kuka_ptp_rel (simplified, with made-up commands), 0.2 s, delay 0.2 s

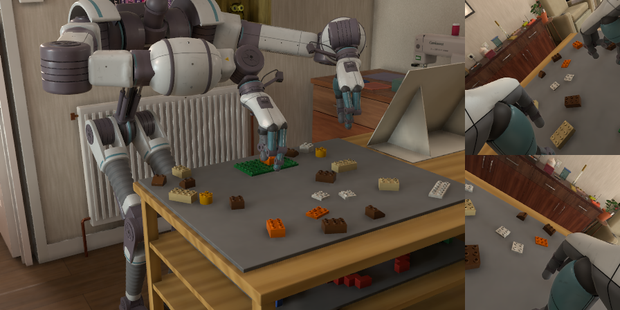R joints 121 33 -93 109 51 -88 93, 764 -31 86, -1 0 -100, 97 -26 -1, 35, tips 21 20 153, 21 96 155, 9 54 92. L joints 100 59 -59 109 72 -68 17, 761 242 141, 0 -1 -100, -87 49 0, 22, tips 22 -29 153, 22 -88 154, 8 -54 93. Torso joints 348. Base. Camera 1788 -888 546, -77 55 -32, 59 81 -2

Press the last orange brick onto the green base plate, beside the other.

R: PTP_REL {A1 -0.11, A2 0.14, A3 0.24, A4 -6.98, A5 0.52, A6 2.45, A7 -2.94}
R: GRIP(34.7)
L: GRIP(22.2)
